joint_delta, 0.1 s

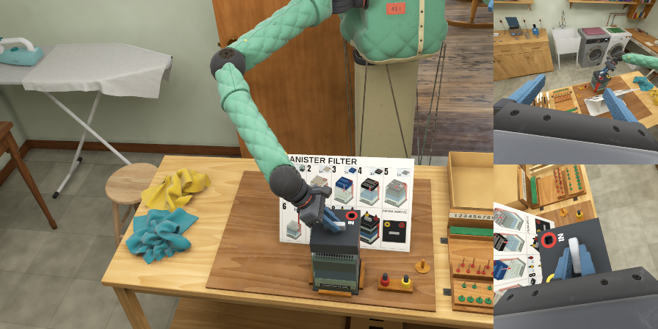R joints 85 53 -96 73 -54 62 -67, 934 -394 251, 12 60 -79, 97 -24 -4, 16. L joints 66 38 -25 133 -119 90 26, 666 133 705, 75 -51 -43, -61 -78 -14, 110. Torso joints 812. Base. Camera 1973 -524 1394, -76 -6 -64, 3 99 -14

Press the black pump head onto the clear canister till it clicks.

R497500501497502500497484 B500500500
